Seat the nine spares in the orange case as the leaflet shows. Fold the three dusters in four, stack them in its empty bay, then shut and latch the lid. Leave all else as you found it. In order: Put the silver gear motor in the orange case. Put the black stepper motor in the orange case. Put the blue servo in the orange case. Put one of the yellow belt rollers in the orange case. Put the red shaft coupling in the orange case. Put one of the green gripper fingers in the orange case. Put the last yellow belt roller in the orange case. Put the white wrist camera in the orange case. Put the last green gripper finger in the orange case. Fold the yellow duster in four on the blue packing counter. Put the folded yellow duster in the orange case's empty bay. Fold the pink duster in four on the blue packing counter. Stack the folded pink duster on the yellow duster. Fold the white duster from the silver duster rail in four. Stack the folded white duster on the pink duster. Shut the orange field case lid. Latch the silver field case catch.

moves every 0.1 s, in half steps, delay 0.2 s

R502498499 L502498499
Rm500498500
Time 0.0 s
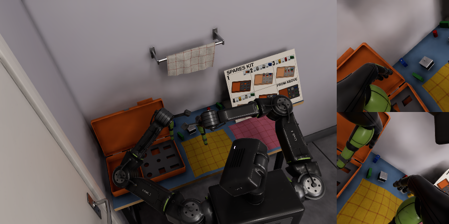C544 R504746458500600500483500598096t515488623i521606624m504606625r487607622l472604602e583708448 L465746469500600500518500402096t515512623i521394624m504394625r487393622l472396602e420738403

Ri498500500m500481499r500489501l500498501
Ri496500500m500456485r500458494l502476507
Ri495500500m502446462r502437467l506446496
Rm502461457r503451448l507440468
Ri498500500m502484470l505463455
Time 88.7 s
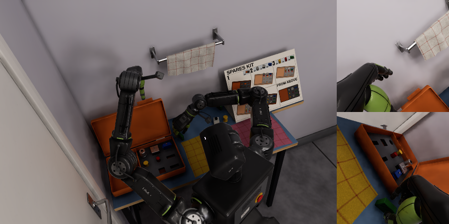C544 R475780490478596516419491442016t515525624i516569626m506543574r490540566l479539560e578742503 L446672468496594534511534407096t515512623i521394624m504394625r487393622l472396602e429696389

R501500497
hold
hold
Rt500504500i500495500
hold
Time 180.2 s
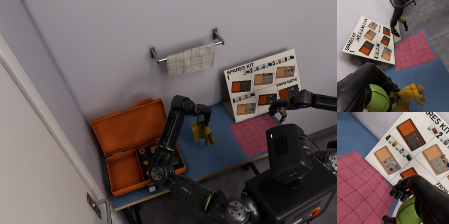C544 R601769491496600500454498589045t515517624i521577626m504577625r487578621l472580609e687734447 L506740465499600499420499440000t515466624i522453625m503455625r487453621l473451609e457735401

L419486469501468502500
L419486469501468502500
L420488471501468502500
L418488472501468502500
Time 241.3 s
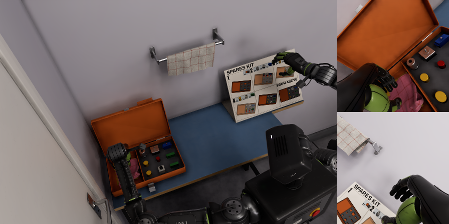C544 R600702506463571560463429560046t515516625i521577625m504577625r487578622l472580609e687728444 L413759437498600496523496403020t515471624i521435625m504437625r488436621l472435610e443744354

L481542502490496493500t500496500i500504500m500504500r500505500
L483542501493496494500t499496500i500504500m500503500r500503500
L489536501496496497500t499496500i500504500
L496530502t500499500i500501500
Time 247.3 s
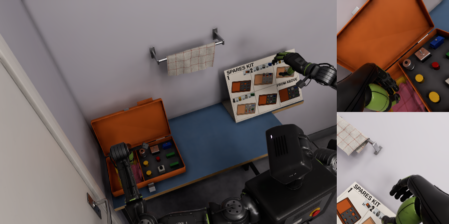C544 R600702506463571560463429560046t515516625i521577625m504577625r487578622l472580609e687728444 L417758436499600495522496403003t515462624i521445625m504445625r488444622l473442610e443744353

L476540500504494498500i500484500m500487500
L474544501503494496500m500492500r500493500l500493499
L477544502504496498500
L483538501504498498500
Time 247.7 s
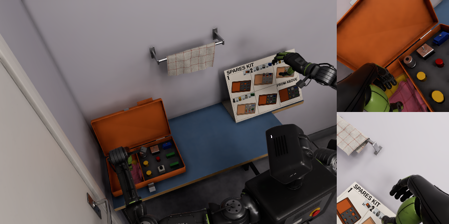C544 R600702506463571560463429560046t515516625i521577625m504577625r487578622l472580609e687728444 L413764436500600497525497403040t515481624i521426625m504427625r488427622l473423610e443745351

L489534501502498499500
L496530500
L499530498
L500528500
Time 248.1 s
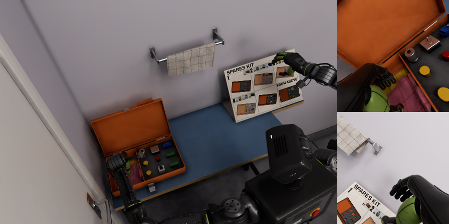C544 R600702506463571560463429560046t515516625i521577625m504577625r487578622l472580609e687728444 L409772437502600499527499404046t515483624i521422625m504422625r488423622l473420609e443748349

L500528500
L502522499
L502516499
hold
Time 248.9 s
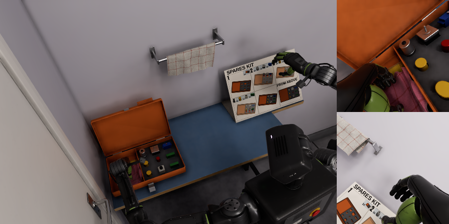C544 R600702506463571560463429560046t515516625i521577625m504577625r487578622l472580609e687728444 L409782437501600499527499404046t515483624i521422625m504422625r488422622l473420609e444750347

L502508499
L502506499
hold
hold
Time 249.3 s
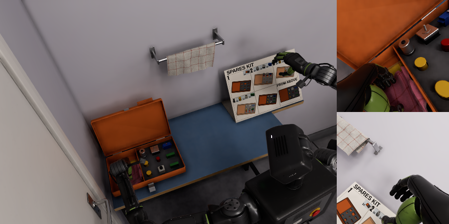C544 R600702506463571560463429560046t515516625i521577625m504577625r487578622l472580609e687728444 L409783437501600500527499404046t515483624i521423625m504422625r488422622l473420609e444750347

Lm500500501
L500502500
L498502501
L494504501
L489504501
L487504501
L486504504
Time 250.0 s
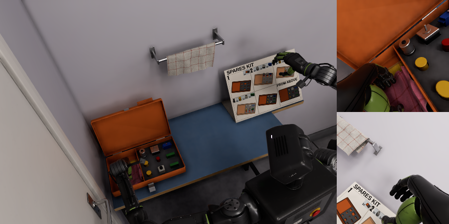C544 R600702506463571560463429560046t515516625i521577625m504577625r487578622l472580609e687728444 L408783437501600500527500404046t515484624i521423625m504423625r488422622l473420609e444750347

L486504504
L487504506
L489504510i499500501
L490504511
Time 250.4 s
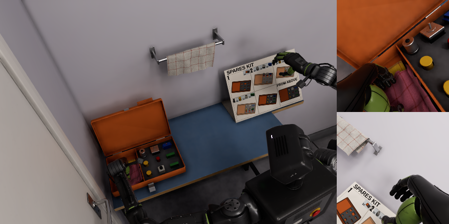C544 R600702506463570560463429560046t515516625i521577625m504577625r487578622l472580609e687728444 L406783438501600500527500404045t515484624i521423625m504424625r488422622l473420609e444750350

L490504511m499498500
L491504513m499497501
L493504512i500498500m500497501
L493504510
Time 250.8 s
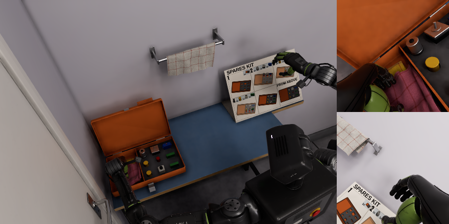C544 R600702506463570560463429560046t515516625i521577625m504577625r487578622l472580609e687728444 L403783440501600500527500404045t515484624i520424626m504424625r488422622l473420609e443751353

L494504507i501498499
hold
hold
Li500498500
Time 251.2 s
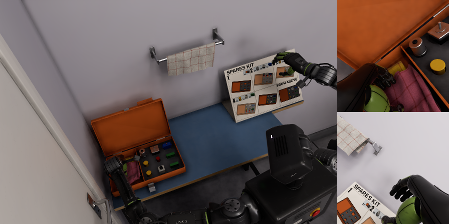C544 R600702506463570560463429560046t515516625i521577625m504577625r487578622l472580609e687728444 L402783442501600500527500404046t515484624i521423626m504423625r488422622l473420609e443751356

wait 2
L500498500
L500490500
L501480502i500500501
L503470501i500501500m500499500
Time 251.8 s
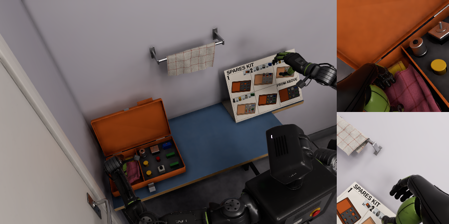C544 R600702506463571560463429560046t515516625i521577625m504577625r487578622l472580609e687728444 L402783442501600500527499404047t515484624i521422625m504423625r488422622l473420609e443751356

L505464502m500501499e499482503
L511460504i500501500e498480505
L518454505498502501500e500486509
L525450506496504502500
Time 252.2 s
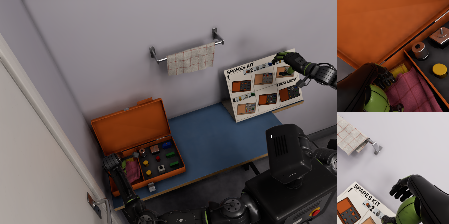C544 R600702506463571560463429560046t515516625i521577625m504577625r487578622l472580609e687728444 L402778442501600499527499404047t515484624i521422625m504421626r488422622l473420609e443749357

L529448506496504502500
L529446506498504501500
L529444506499504503500
L529446506497504504500
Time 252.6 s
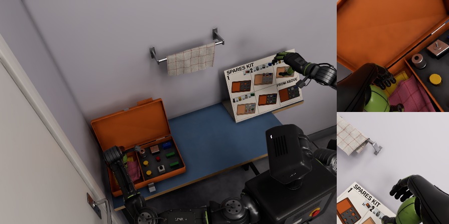C544 R600702506463571560463429560046t515516625i521577625m504577625r487578622l472580609e687728444 L407768443501600498525497403046t515483624i521422626m504422625r488422622l473420609e443746359

L525458506
L518470505497502499500
L507484501
hold
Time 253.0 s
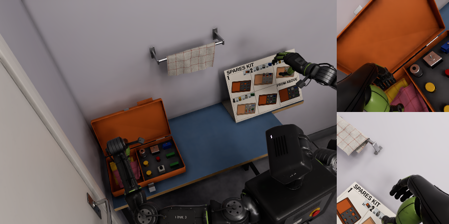C544 R600702506463571560463429560046t515516625i521577625m504577625r487578622l472580609e687728444 L412757445499600496523497403046t515483624i521422626m504422625r488422622l473420609e443743362

hold
L502498499
L501498497t500495500i500505500m500505500r500505500l500506500
L498504490497498499500
L493512481495496498500i500506500m500505500r500505500l500506500
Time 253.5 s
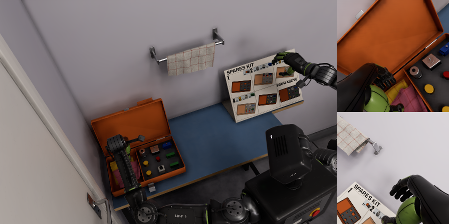C544 R600702506463571560463429560046t515516625i521577625m504577625r487578622l472580609e687728444 L413755445499600495522496403046t515483624i521422626m504422625r488422622l473420609e443742364

L488520470489494496500t500496500i500506500m500505500r500505500l500505500
L487526462487494495500i500506500m500505500r500505500l500505500
L484528457487492495500t500496500i500506500m500505500r500505500l500505500
L482528457487492495500t499496500i500506500m500505500r500505500l500505500
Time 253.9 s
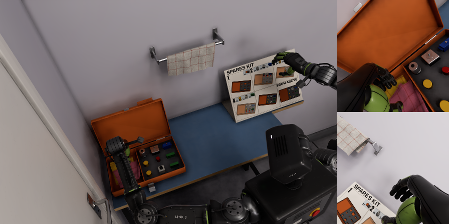C544 R600702506463571560463429560046t515516625i521577625m504577625r487578622l472580609e687728444 L412758441501600491525491403034t515478624i521430626m504429625r488429622l472428609e443742362

L482528457486492493500t499496500i500506500m500505500r500505500l500505500
L483528459486492493500t500496500i500506500m500505500r500505500l500505500
L487528462489494494500t500495500i500506500m500505500r500505500l500505500
L488528466492496497500t500495500i500505500m500505500r500505500l500505500
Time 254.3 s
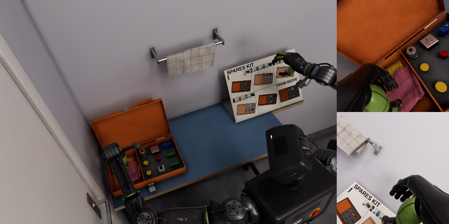C544 R600702506463571560463429560046t515516625i521577625m504577625r487578622l472580609e687728444 L409765432506598481530480406022t515474624i521437626m504435625r488435622l472434609e443743358

L493528475495496498500t500495500m500505500r500505500l500505500
L499526483t500495500m500505500r500504500
L501524488t500495500m500503500
L499524489t500499500i500501500m500501500
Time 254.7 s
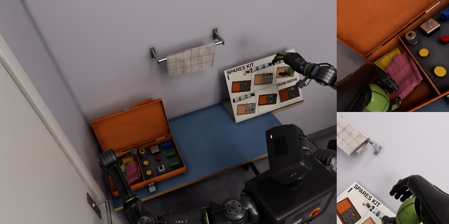C544 R600702506463571560463429560046t515516625i521577625m504577625r487578622l472580609e687728444 L406771424510596476532474409010t515468624i521444626m504441625r488442622l472441609e443745355

L499524494t500495499i500503499m500501500
L500522496t500499500i500501500m500501500
L501520497t500498500
L502518499i500499500
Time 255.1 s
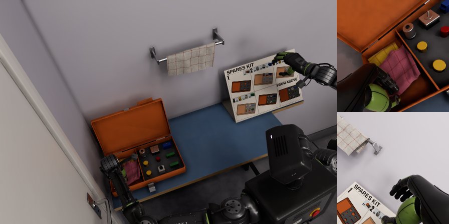C544 R600702506463571560463429560046t515516625i521577625m504577625r487578622l472580609e687728444 L406777422510596475533473409004t515464624i521445626m504444625r488444622l472442609e443746351

L503514501m500499500
L502510499
hold
L500500500
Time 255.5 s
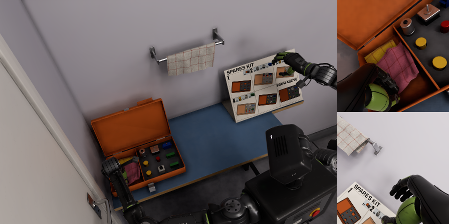C544 R600702506463571560463429560046t515516625i521577625m504577625r487578622l472580609e687728444 L406781422510596475533473409002t515462624i521445625m504445625r488444622l472442609e443747350

hold
hold
L502500499
L502504499
L500506500
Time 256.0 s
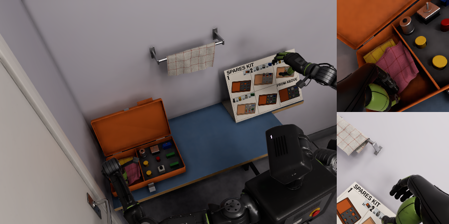C544 R600702506463571560463429560046t515516625i521577625m504577625r487578622l472580609e687728444 L406782422510596475533473409002t515462624i521445625m504444625r488444622l472442609e443748349

L500504500
hold
L502502499
Li500499500
Li500498501
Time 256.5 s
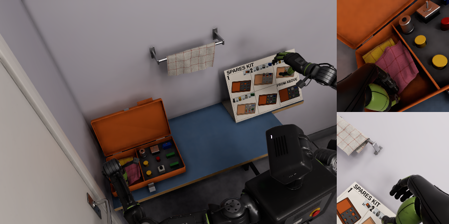C544 R600702506463571560463429560046t515516625i521577625m504577625r487578622l472580609e687728444 L406783422510596475533473409002t515462624i521446625m504445625r488444622l472442609e443748349

L500500500i500498501
L499500503i500498501m500499501
L496502506
L493500510
L491500513i500497501
L489500514e498492519
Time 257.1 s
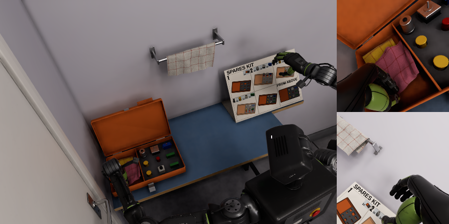C544 R600702506463571560463429560046t515516625i521577625m504577625r487578622l472580609e687728444 L405783423510596475533473409001t515462624i521446625m504445625r488444622l472442609e443748350

L491500513e499492516
L492500511e501502513
L494500507i501497500m499498501e501504511
L497502504e500500504
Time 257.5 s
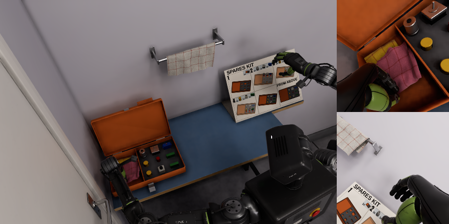C544 R600702506463571560463429560046t515516625i521577625m504577625r487578622l472580609e687728444 L403783425511596475533473409002t515462624i521446625m504445625r488444622l472442609e443747353

Li501497501
L500500500m500498501
hold
Li500497501
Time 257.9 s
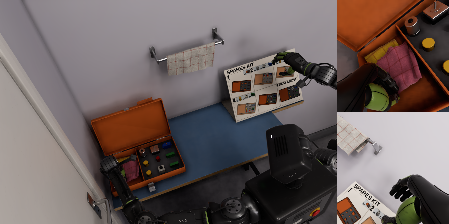C544 R600702506463571560463429560046t515516625i521577625m504577625r487578622l472580609e687728444 L403783426510596475533473409002t515462624i521445625m503445625r488444622l472442609e443747355

L497500504
L496500506
L494500507m500498501
L494502505i500497501
hold
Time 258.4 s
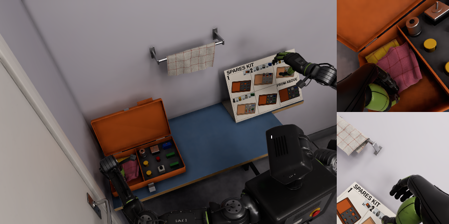C544 R600702506463571560463429560046t515516625i521577625m504577625r487578622l472580609e687728444 L402783427510596475533473409002t515462624i521445625m504445625r488444622l472442609e443747356

hold
hold
L500494500t500512500i499483500m501485500r500492499l500491500
L502488499t500522500i499475499m501472499r500479500l500483501
L504480498i498474498m502473498l500484501
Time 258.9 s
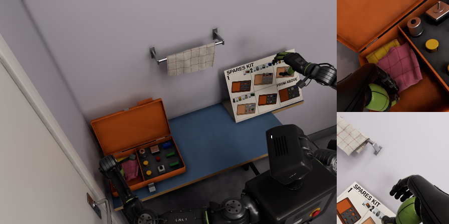C544 R600702506463571560463429560046t515516625i521577625m504577625r487578622l472580609e687728444 L401783427510596475533473409003t515462624i521444625m504444625r488444622l472442609e443747357

L503472496i499478497m500486499r500487500l500488500
L505466497i501495500m499500501l501493499
L508464503503502501500i501506501m499506501
L514462516506504504500i501510502
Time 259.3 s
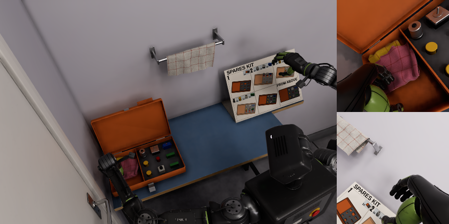C544 R600702506463571560463429560046t515516625i521577625m504577625r487578622l472580609e687728444 L402779427510596475533473409052t515482624i519416624m505416624r488424622l472424610e443746357

L522458527509506505500
L525456535511508506500
L526458537513508505500
L525458535513506505500
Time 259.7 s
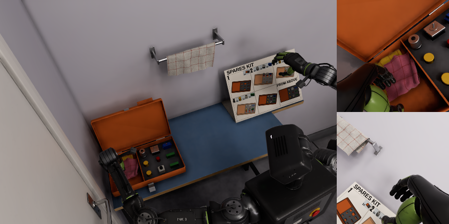C544 R600702506463571560463429560046t515516625i521577625m504577625r487578622l472580609e687728444 L405771431507598480530479407047t515484624i521422625m504422625r488422621l473420609e443745358

L525456535511506506500
L525456535511508506500
L525458535513508505500
L520466528511506504500
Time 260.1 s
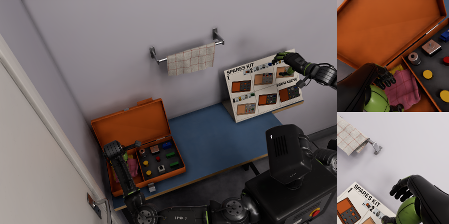C544 R600702506463571560463429560046t515516625i521577625m504577625r487578622l472580609e687728444 L410762439502599488526488404047t515484624i521423625m504422625r488422621l473420609e443743361

L516476519508504503500
L509486509
hold
hold
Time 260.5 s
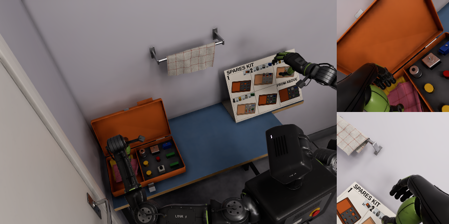C544 R600702506463571560463429560046t515516625i521577625m504577625r487578622l472580609e687728444 L413756445499600495522495403047t515484624i521423625m504422625r488422621l473420609e443742363

hold
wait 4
R490492498t500505500i500499500m500499500r500498500l500498500 L519486502503500501500t500498500i500501500r500502500l500502500
R477484498504502503500t500510499i500496500m500498500 L540472506507500501500t500492499i500504499m500502499
R463474495506504504500t500501500i500498500 L561454512512500503500t500497500i500502500m500501500e499490487
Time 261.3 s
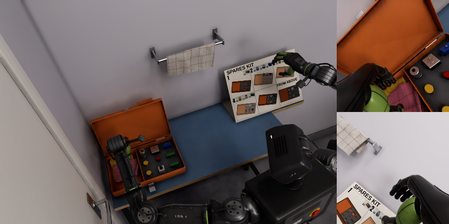C544 R599702506463571560463429560046t515516625i521577625m504577625r487577622l472580609e687728444 L414755445499600496522496403047t515484624i521423625m504422625r488422621l473420609e443742363

R452468496508504503500 L575442514515500504500t500492499i500505500m500503500e500486485
R447466496508504503500i500501500 L585438516517500503500t500503501i500499501m500501501
R447466496509504505500 L585440516516500501500i500499500
R447466496509504505500 L585438518516502501500
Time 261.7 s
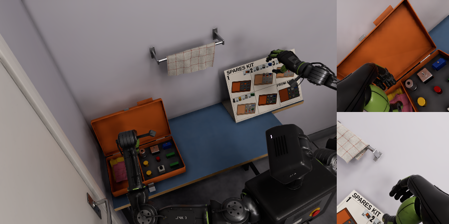C544 R592697506463568564465426558040t515520624i521575625m504575625r487576622l472578609e683722448 L425747448496600503522504403039t515478624i521426625m504424625r488424621l473422609e443740361

R447466496509504505500 L584436518517502503500t500502500
R447466496509502505500 L577434519517500503500
R447466496507502506500 L571428524516500501500
R446466494507504506500e455456512 L564422528516500501500
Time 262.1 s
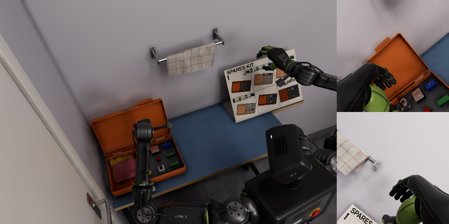C544 R579689505463562569470422554042t515518625i521575625m504575625r487576622l472578609e674713453 L445732453494598517522518404042t515482625i521425625m504424626r488424621l473422609e443738363

R447466496509504505500 L556418531519500502500
R449464495509504505500 L553416533520500504500
R449466495508504503500 L551416534520500504500
R449466495508504503500 L553416533519500502500e522458543
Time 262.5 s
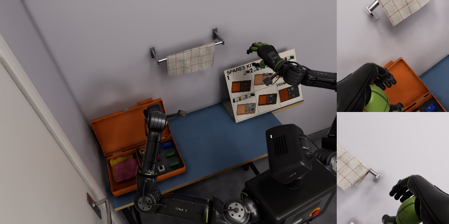C544 R568681505463557574474418550042t515518625i521575625m504575625r487576622l472578609e665704456 L458715460492595530521531407042t515482625i521425625m504424626r488424621l473422609e445732372

R449466495509504505500 L553416533519500502500e526454541
R450470497509504505500 L552416531518500505500e529452539
R453476502506504504500 L553418533518498505500e533456542
R455484508506504504500 L551418534519498502500e535460541
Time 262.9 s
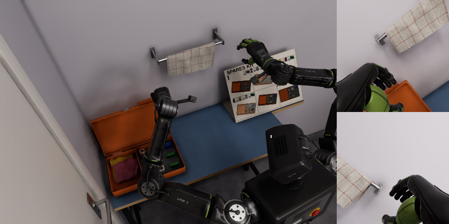C544 R558675504464552577477415547042t515518625i521575625m504575625r487576622l472578609e653697458 L467700467490591541521542412042t515482625i521425625m504424626r488424621l473422609e450723382

R459488510505504502500 L546422536519500502500e537458538
R459490512505504502500 L532434540515500504500
R461488511505504502500 L517448547512500503500
R461490511505504502500e457488502 L508458551510500502500
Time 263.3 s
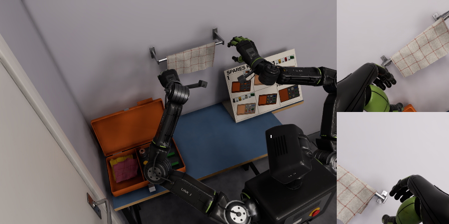C544 R546671507466548581481412544042t515518625i521575625m504575625r487576622l472578609e642692459 L478681476487584553520555419042t515482625i521425625m504424626r488424621l473422609e458713391

R459492512505504502500e456488501 L503462554510500502500
R459490510505502502500e454492501 L503462554511500504500
R459490510505502502500e454496501 L503464554510500502500
R461490511505504502500 L503462554510500502500
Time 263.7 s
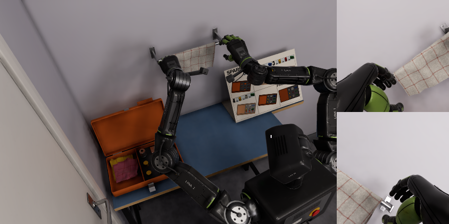C544 R537669510468545583483411541042t515518625i521575625m504575625r487576622l472578609e633690460 L479672488486580559519560423042t515482625i521425625m504424626r488424621l473422609e466707398

R461490511505504502500 L504464551510500502500
R468492508504504503500 L503470540508498503500
R478494506504502503500 L502478528505498502500
R489494501 L502486514
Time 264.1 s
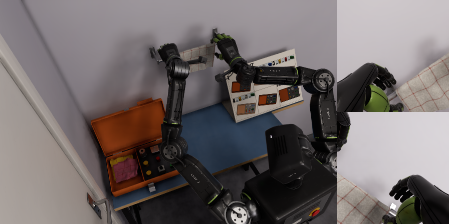C544 R529667513469542586485409539042t515518625i521575625m504575625r487576622l472578609e623689460 L479664500485576563518565426042t515482625i521425625m504424626r488424621l473422609e475703405

L502494504503500501500
hold
hold
hold
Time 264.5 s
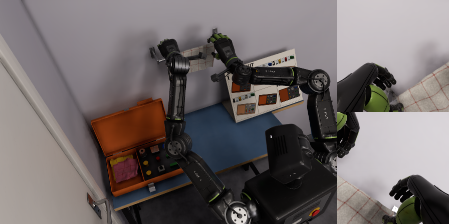C544 R526666513469540586486409538042t515518625i521575625m504575625r487576622l472578609e619689460 L479662503484575565518567428042t515482625i521425625m504424626r488424621l473422609e479701407

hold
R504498500
hold
R504498500
hold
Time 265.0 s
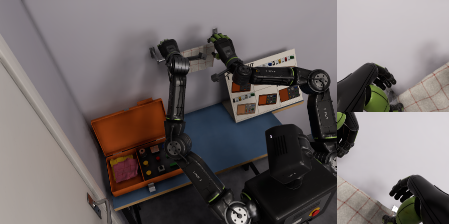C544 R526666514469540586486409538042t515518625i521575625m504575625r487576622l472578609e619690460 L479662503484574565518567428042t515482625i521425625m504424626r488424621l473422609e479701407

hold
hold
R501498502 L503502501
R499502507 L503506505
R498506514 L503512512
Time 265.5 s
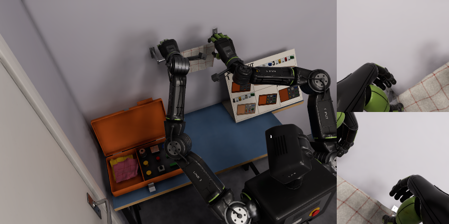C544 R527667514469540586486409538042t515518625i521575625m504575625r487576622l472578609e619690460 L479662503484574565518567428042t515482625i521425625m504424626r488424621l473422609e479701407

R498506519 L504516514
R498506519 L504516514
R497506517 L502514514
R496506515 L501512513
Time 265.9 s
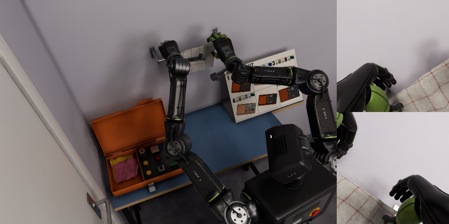C544 R526668517469540586486409538042t515518625i521575625m504575625r487576622l472578609e618691461 L480665505484574565518567428042t515482625i521425625m504424626r488424621l473422609e479703408

R498504514e495502503 L501512511
R497504512e496500500 L500510509
R498502510 L501508506
R497502508 L500508504
